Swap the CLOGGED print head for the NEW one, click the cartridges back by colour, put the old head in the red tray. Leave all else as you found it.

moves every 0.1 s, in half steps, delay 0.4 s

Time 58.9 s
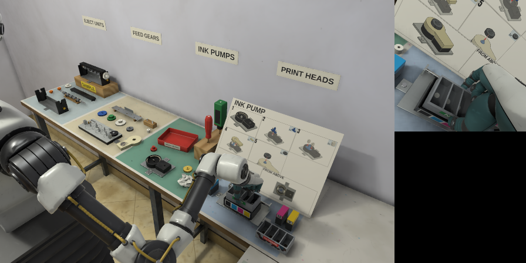C533 R532687432498600501564500577031t512517624i513581625m506545562r490543556l478542551e466661355

hold
Rt501523495i504474495
Rt501500500i500499500
Rt500498500i500502500
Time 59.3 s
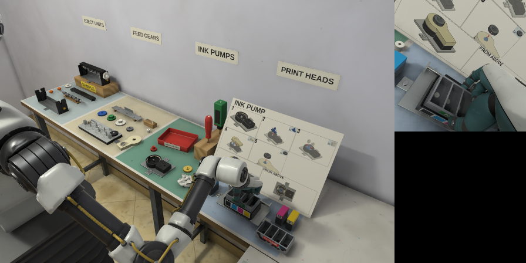C533 R532688431498600501564500576031t512517624i513581625m506545562r490543556l478542551e465661355

Rt500496500i499504500
R497498499t501487499i500510500m500499503r500499502l500499501
Rt502485499i501513500m500499506r500497503l501498505
Rt502491500i502507500r500499505l500499503
Rt501499500i501498500m500500506r500499503l500498505
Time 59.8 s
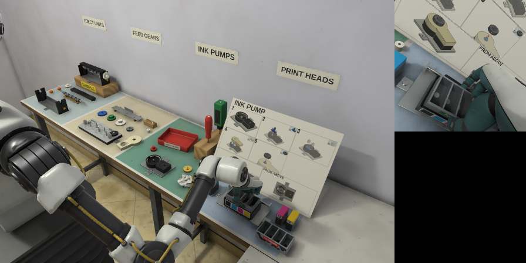C533 R532688431498600501564501576036t512514624i513584625m506545562r490543556l478542551e465662355

R498488501t501503501m500500506r500501504l500499504
R498474501r500499505
R505454497m500500503r500499505
R518438491l501500501
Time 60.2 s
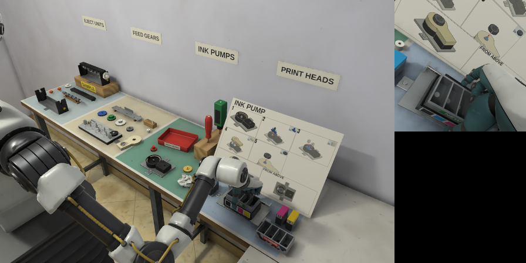C533 R532689431498600501564501576052t514502624i515593625m506544569r490541560l478540555e465662355

R542438480
R569458468
R588480457499500498500l500500501
R595492454
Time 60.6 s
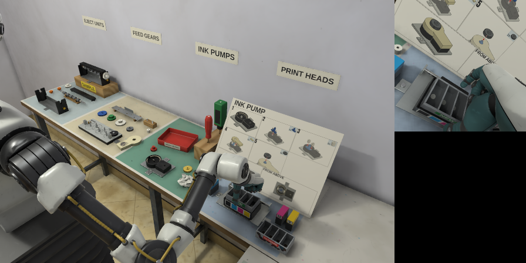C533 R534682431498600501564500576048t515504625i515590625m506544573r490540566l478539559e468658354

R588504457498500496500
R579516462
R559526471
R534528482
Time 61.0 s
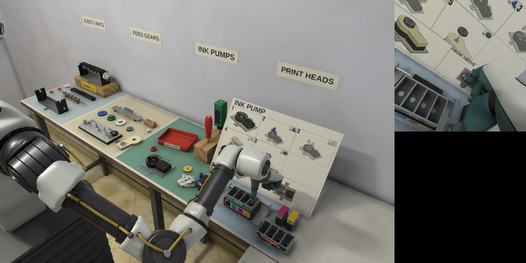C533 R550677423498600501564501577048t515504625i515590625m506544574r490540566l479539560e475651358

R511524492
hold
R497500499499500498500
R496496500
